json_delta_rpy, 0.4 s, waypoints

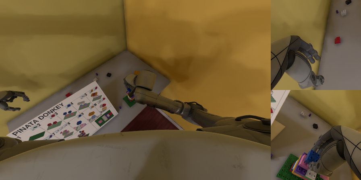R 444 7 160, 0 0 -100, 82 57 0, 25, tips 15 30 134, 25 71 135, 6 71 135, -12 47 60. L 384 664 160, 0 0 -100, -96 27 0, 42, tips 14 -21 134, 26 -79 135, 7 -80 135, -11 -44 71. Base. Camera 119 -1 712, 50 -4 -87, -7 -100 0

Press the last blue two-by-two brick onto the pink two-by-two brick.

{"right": {"position": {"x": -1.7, "y": 0.7, "z": -6.0}, "rotation": {"roll": 0.0, "pitch": 0.3, "yaw": 0.1}, "grip": 0.11, "thumb": {"thumb_x": 3.0, "thumb_y": 36.0, "thumb_z": -15.0}, "index": {"index_x": -1.4, "index_y": -19.8, "index_z": -6.4}, "middle": {"middle_x": -0.2, "middle_y": -17.4, "middle_z": -7.3}, "ring": {"ring_x": 0.5, "ring_y": -0.6, "ring_z": 0.1}}, "left": {"position": {"x": 0.7, "y": -0.8, "z": -0.6}, "grip": 0.41, "thumb": {"thumb_x": 0.0, "thumb_y": -0.7, "thumb_z": 0.0}, "index": {"index_x": 0.0, "index_y": -0.7, "index_z": -0.2}, "middle": {"middle_x": 0.0, "middle_y": 0.2, "middle_z": 0.3}, "ring": {"ring_x": 0.0, "ring_y": 0.0, "ring_z": -0.8}}, "base": {"forward": 0.0, "left": -0.1, "turn_left": 0.0}}
